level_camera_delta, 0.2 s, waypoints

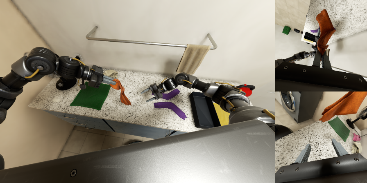R 58 606 373, -81 57 -14, -54 -61 58, 70. L -135 392 339, 78 61 14, -18 0 98, 6. Base. Head -10 55. Camera 1039, 0 82 57, 100 0 0

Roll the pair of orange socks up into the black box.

R500500500500499499500 L500499499500500501498 B500500500
